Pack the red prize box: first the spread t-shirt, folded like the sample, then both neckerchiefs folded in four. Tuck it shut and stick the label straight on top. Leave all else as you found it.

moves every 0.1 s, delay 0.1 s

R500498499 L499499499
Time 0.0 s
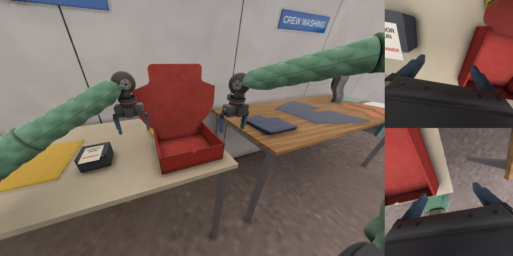C528 R549577390500600500595500532110e648488318 L432575384500600500595500532110e347572308 E481527

E509501
E533503
R499499498 L500498498 E566505
E599508
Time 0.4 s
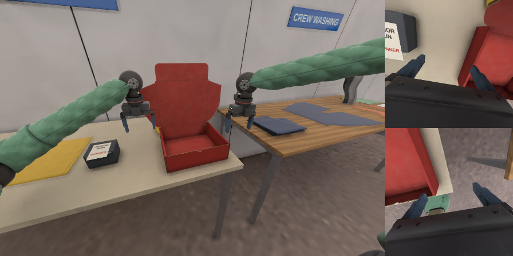C528 R561577386500600500597500525110e654488306 L444575389500600500597500525110e353572319 E485528

E622510
E632511
E627510
E609508
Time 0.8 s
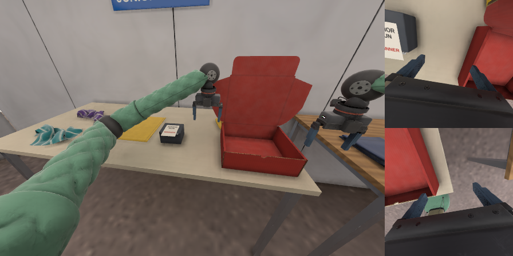C530 R631576335500600500597500474110e673487220 L530574395500600500597500474110e417571379 E515530

E578506
hold
hold
hold
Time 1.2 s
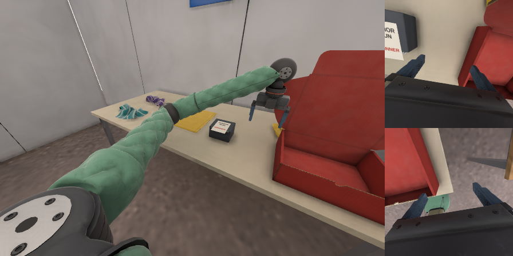C532 R658576287500600500583500444110e661487165 L583574377500600500583500444110e470571398 E534531

hold
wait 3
R499497500 L499498500
R499494500e502496508 L499495500e503499499
R499491499e502492508 L499491499e503494499
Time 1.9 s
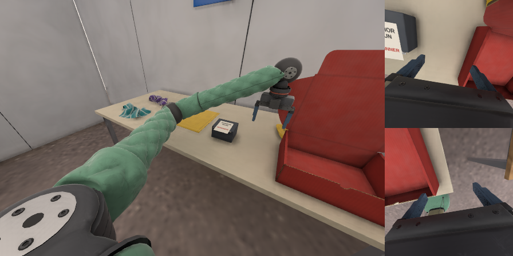C532 R659575285500600500582500443110e660487163 L584574376500600500582500443110e472571398 E534532

R498487499e502488508 L498487499e502490499
R498483499e502484508 L498484499e502487499
R499479500e502480508 L499479500e503483499
R499476500e502479508 L499476500e504481499
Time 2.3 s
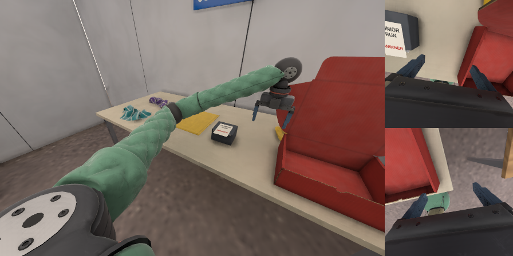C532 R659575285500600500582500443110e660488162 L584573375500600500582500443110e472572398 E534532

R498473499e501479507 L498474500e504479499
R498474499e501479507 L498475499e504480499
R499478499e502480508 L498478499e503482499
R499479500e502479509 L499479500e503482499
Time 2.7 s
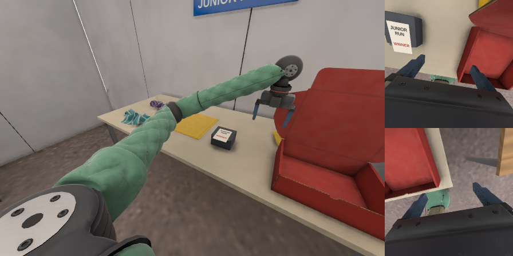C532 R659574285500600500582500443110e660487162 L584572375500600500582500443110e472571398 E534532

R499479500e502479509 L499479500e503482499
R498478500e502480508 L499478500e503482499
R498478499e502481508 L498479500e503483499
R498479499e502480508 L498480499e503483499
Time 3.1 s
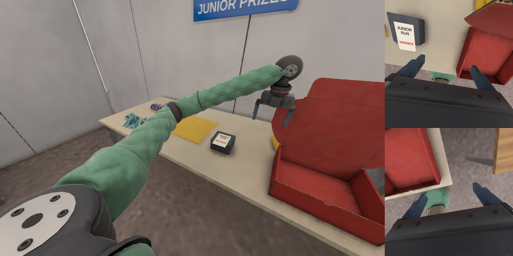C532 R659573285500600500582500443110e659487162 L584572376500600500582500443110e472570398 E534532

R499480499e503480509 L498481499e503483499
R499479500e503479509 L499479500e503482499
R499477500e502478509 L499477500e503480499
R498477499e502479508 L498478499e503481499
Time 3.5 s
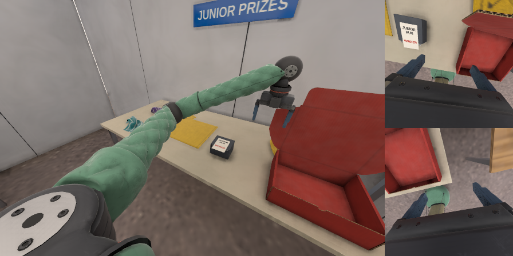C532 R659574285500600500582500443110e660488162 L584572375500600500582500443110e472571398 E534532

R498477499e502479508 L498477499e503482499
R498478500e502479509 L499478500e504481499
R499479500e502479509 L499479500e503482499
R499478499e502480508 L498479500e503482499
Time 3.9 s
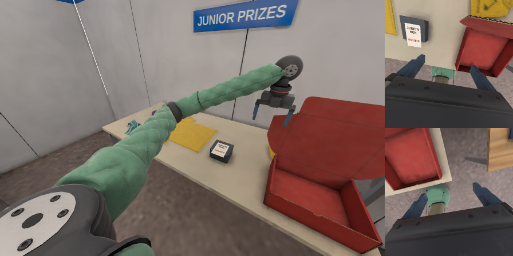C532 R659574285500600500582500443110e659487162 L584572375500600500582500443110e472571398 E534532

R498477499e502480508 L498478499e503482499
R498479499e503480509 L498479499e503483499
R498478500e503479509 L498478499e504482499
R499477500e502478509 L499477500e504480499
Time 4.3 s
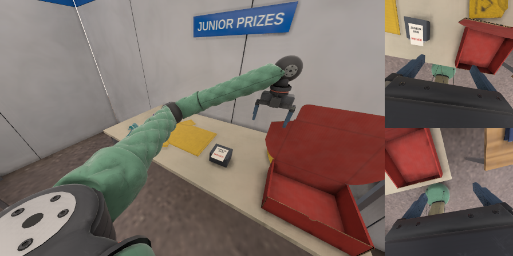C532 R659574285500600500582500443110e659488162 L584572375500600500582500443110e472571398 E534532

R499478499e502479509 L499479500e504481499
R498478499e502479509 L498479500e503482499
R498479500e502479510 L498479499e503482499
R498479500e503480510 L498479499e503483499
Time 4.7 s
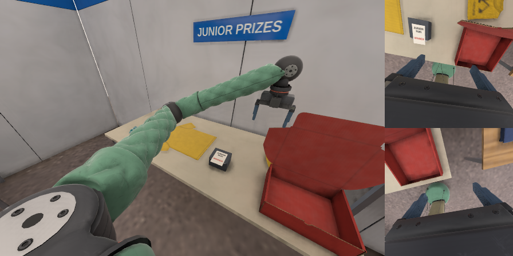C532 R659574285500600500582500443110e659487162 L584572375500600500582500443110e472571398 E534532

R498478499e503479509 L498478500e504482499
R498478499e502478509 L499478500e504481499
R499479499e502479510 L499479499e503481499
R499482500e503480510 L498482499e503484499
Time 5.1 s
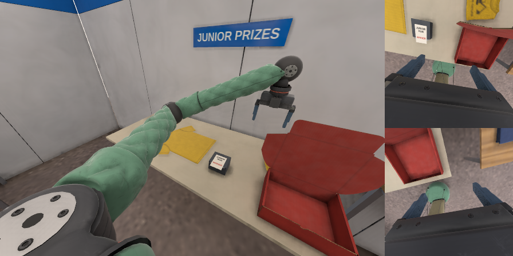C532 R658574285500600500582500443110e659487162 L584572375500600500582500443110e472571398 E534532

R498485500e504483511 L498486500e502487499
R498490499e503489510 L498491500e503492499
R498495499 L498495499
hold
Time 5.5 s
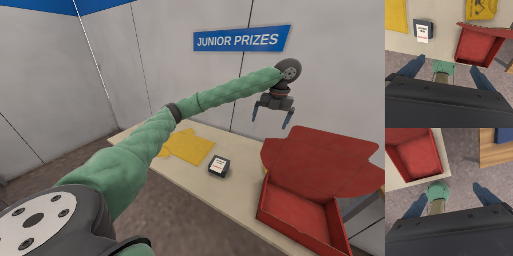C532 R659576285500600500582500443110e660487162 L584574375500600500582500443110e471571398 E534531

hold
hold
hold
B500502500
B502507500
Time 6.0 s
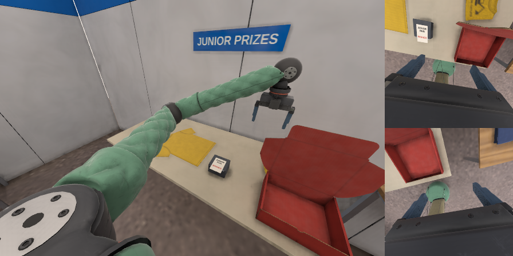C532 R658575285500600500582500443110e659487162 L584574375500600500582500443110e471571398 E534532

B503514500
R497497502 B504521500
B506528500
B508534499
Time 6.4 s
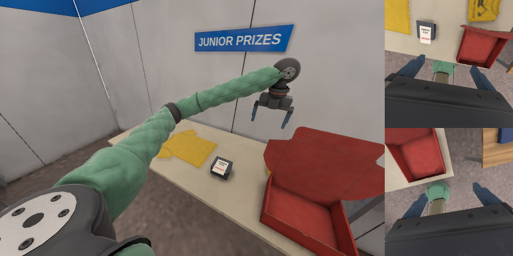C532 R658575286500600500582500443110e659486162 L583574376500600500582500443110e471571398 E534532

B509539499
B510546500
B511551500
B511554500
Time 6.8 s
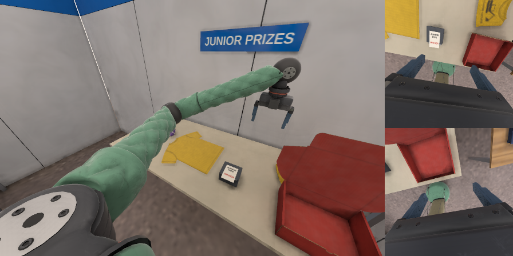C532 R658575285500600500582500443110e659486163 L583574376500600500582500443110e470571399 E534532

B512558500
B513562499
B514565499
B514566500
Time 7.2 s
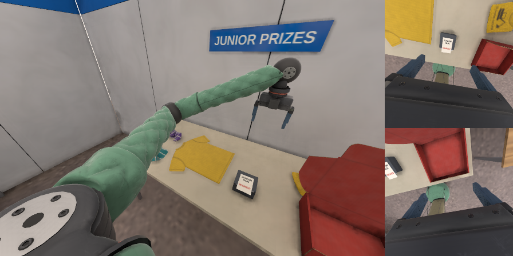C532 R658575285500600500582500443110e662486160 L584574375500600500582500443110e473571396 E534532

L500498499 B515569500
B515568500
B515569500
B514567499
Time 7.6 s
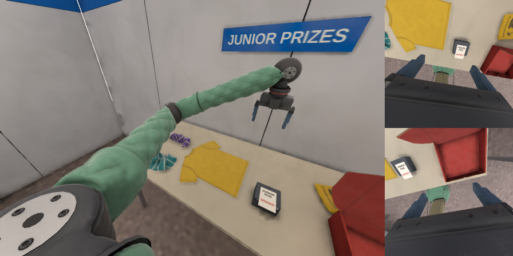C532 R658575285500600500582500443110e662486159 L584574375500600500582500443110e474571395 E534532

B514566500
B514564500
B513560499
B513559500
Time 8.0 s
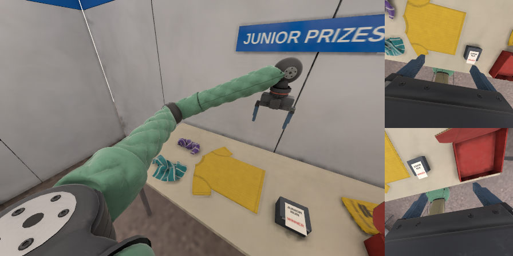C532 R659575285500600500582500443110e660487161 L584573375500600500582500443110e472570397 E534532

B511554500
B510549499
B510544500
B509538500
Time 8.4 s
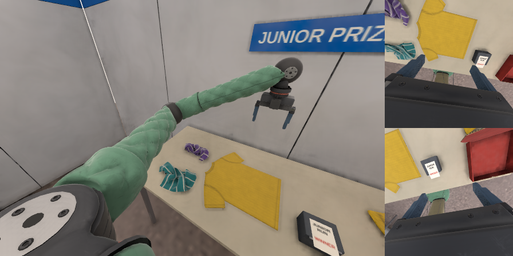C532 R659575284500600500582500443110e660487161 L584574375500600500582500443110e472570397 E534532

B507533500
B506528500
B504520500
B503514499
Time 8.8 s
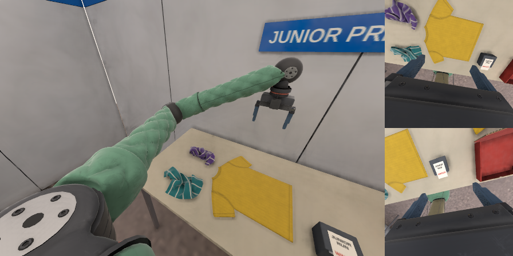C532 R659575284500600500582500443110e661487160 L584573375500600500582500443110e473570396 E534532

B502507500
hold
hold
hold
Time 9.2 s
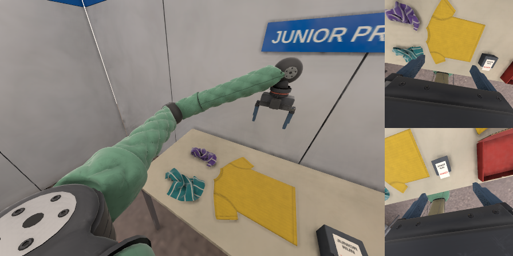C532 R659575284500600500582500443110e660487161 L584573375500600500582500443110e472570397 E534532

hold
hold
hold
hold
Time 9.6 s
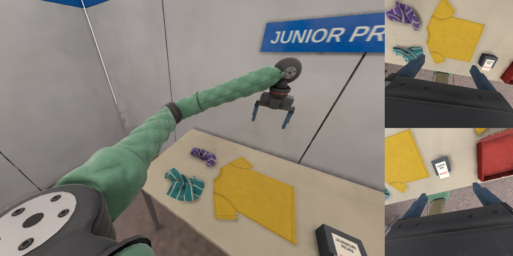C532 R658575285500600500582500443110e659486162 L584573375500600500582500443110e471571398 E534532

hold
L499499499
E490504
E466514
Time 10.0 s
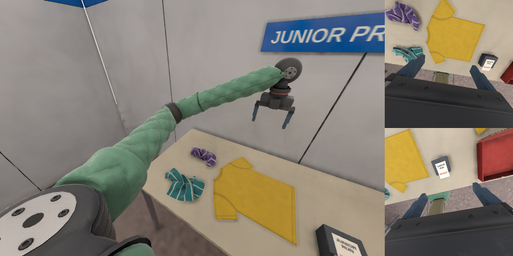C532 R659575285500600500582500443110e659487162 L584574375500600500582500443110e472571398 E534532

E432527
E401539
E383547
E382547
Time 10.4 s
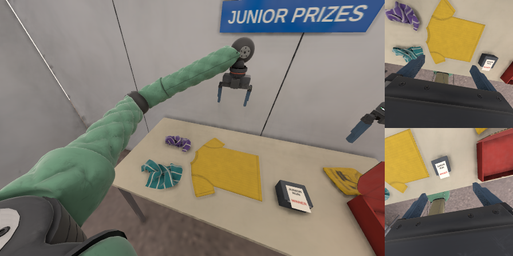C537 R641573321500600500593500464110e671485202 L547572392500600500593500464110e432569387 E521537

E398541
E429528
hold
hold
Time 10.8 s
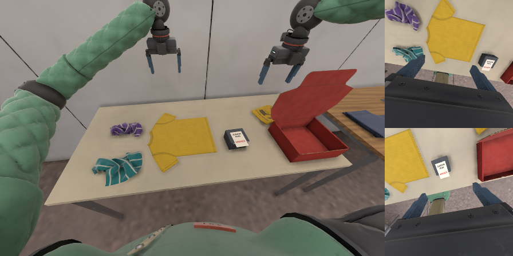C548 R582569378500600500599500512110e664481286 L466568397500600500599500512110e367565340 E493548

hold
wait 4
L499498498
R500499498
R503499498500501500500
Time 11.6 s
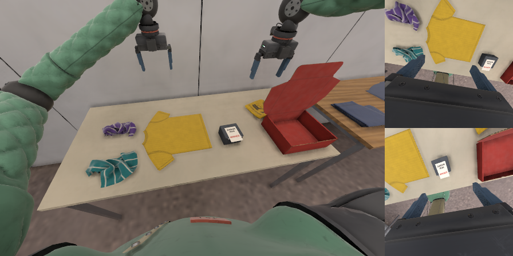C549 R577569381500600500599500515110e662480292 L461567396500600500599500515110e363564336 E491549

R506500497
R509500497501502500500
R512501496
R514502496501503499500
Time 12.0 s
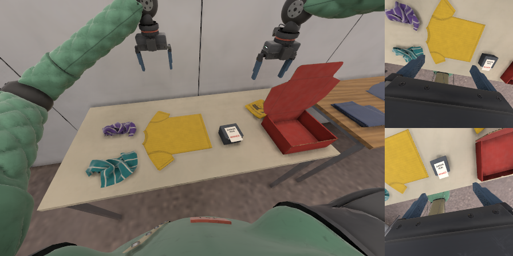C549 R579570381500600500599500514110e664482290 L461567396500600500599500515110e363564336 E491549

R515503496501504499500
R516504495501503500500e505506496
R518506494501503500500
R520507493501504500500
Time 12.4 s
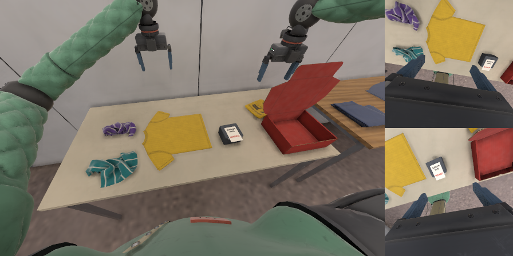C549 R587572379500600502600500509110e668486285 L461567396500600500599500515110e363564336 E491549

R521508492501505500500
R522510492501505500500
R521512491501504500500
R520513491501504500500
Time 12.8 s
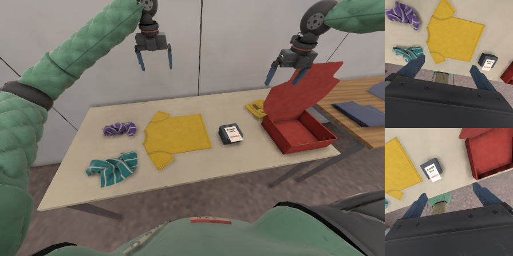C549 R595575377500600503600500503110e675494278 L461567396500600500599500515110e363564336 E491549

R518515490501505501500
R517518490501505501500
R515519490501504501500
R513521489501504501500e511525494
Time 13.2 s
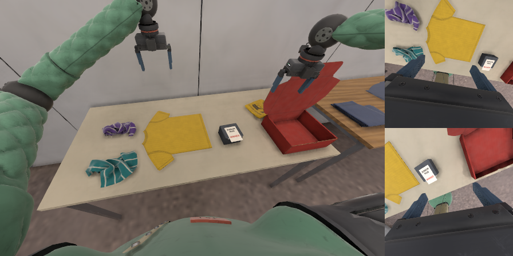C549 R603583374498600504600502496110e681505272 L461567396500600500599500515110e363564336 E491549

R510523489501504501500e511529496
R507524490501503501500e510532498
R503525490500502502500e509537501
R499526491500502502500e509542503
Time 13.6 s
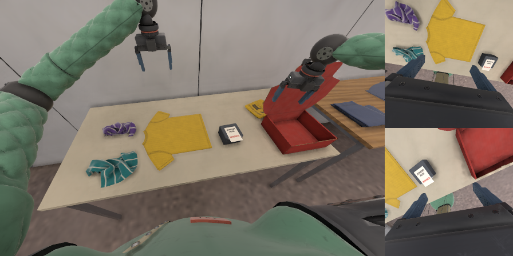C549 R609594370496600506599504490110e687518267 L460567396500600500599500515110e363565336 E491549

R495527492501501502500e508547505
R490527493501501502500e507553508
R486527493501500502500e506556509
R482527494501499502500e504561512
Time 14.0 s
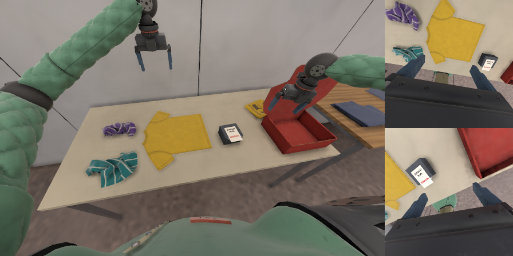C549 R607607367492599507599508487110e690531266 L460567396500600500599500515110e362565336 E491549

R479525496501499502500e501559516
R475525497e499558519
R472525497500499501500e496557521
R469524498501498501500e493551523
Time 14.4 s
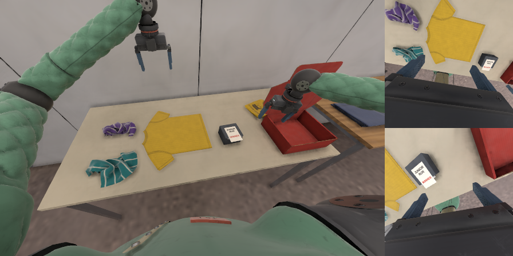C549 R598620366490599508599511489110e691551270 L460567396500600500599500515110e362565336 E491549

R468521499e490545526
R466519499501498500500e488543528
R464518498501498500500e486540529
R463516498502497500500e484538529
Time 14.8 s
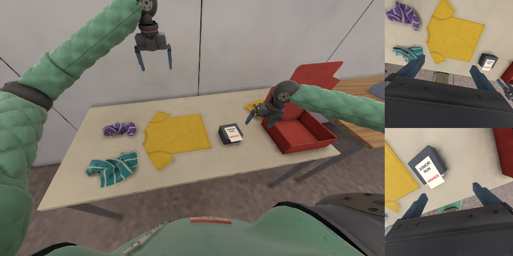C549 R585630366488599508599512491110e687568280 L460567396500600500599500515110e363564336 E491549

R463513499502497499500e482533532
R462512499502497499500e480530534
R462509499503497499500e480527532
R462507498503496499500e478523533
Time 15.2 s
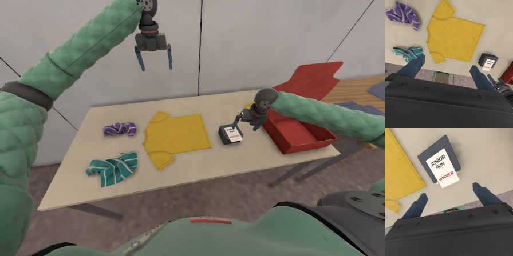C549 R569637366489599510599511496110e681581292 L461567396500600500599500515110e363564336 E491549

R463505498503496498500e478518534
R465504498504496498500e478515533
R467502498504496498500e478513531
R469500498504497498500e479511529
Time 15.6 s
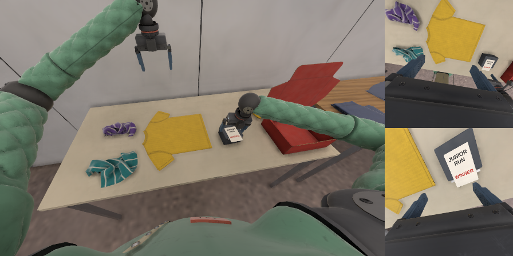C549 R553640365491598515600509502110e672589306 L461567396500600500599500515110e363564336 E491549

R469500497504497498500e479509529
R471500496504496498500e479506528
R474498497504496498500e480503526
R477497497503497499500e482503522
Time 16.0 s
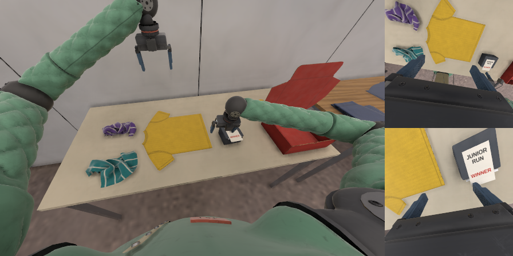C549 R541641365493598519600506507110e664592317 L461567396500600500599500515110e363564336 E491549

R478498496503497499500e483504520
R481498497503497499500e484502518
R484497497503498499500e485501516
R486497497503498498500e486499516
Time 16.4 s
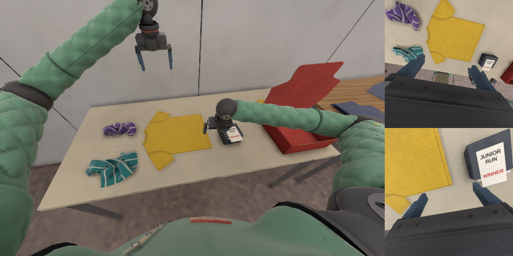C549 R531641364494597524599503513110e657593326 L461567396500600500599500515110e364564336 E491549

R487498497503498499500e488498514
R489497498e490498511
R492498498501499499500
R495497498501499499500
